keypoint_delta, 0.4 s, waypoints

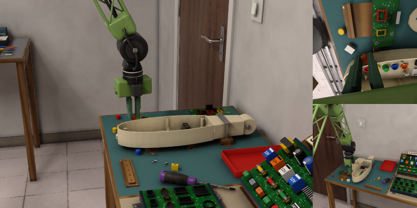R -73 546 1288, 1 100 0, 93 -1 37, 14. Base. Camera 1414, 0 36 93, 100 0 0

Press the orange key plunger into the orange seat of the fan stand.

R557480483514499499482499499
